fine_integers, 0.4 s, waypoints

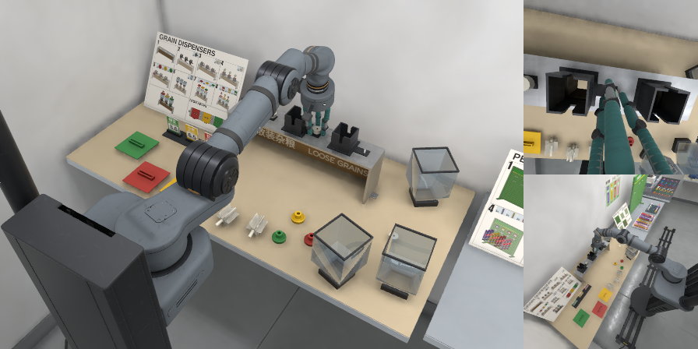R 797 -19 187, 24 4 -97, 75 -65 15, 34. Base. Camera -351 -510 1164, 62 38 -69, 52 -86 -1
79691,-1933,18729,27735,12925,3634,3373,0,0,0

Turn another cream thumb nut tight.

79642,-1856,18705,18777,22959,2799,3377,1,7,0
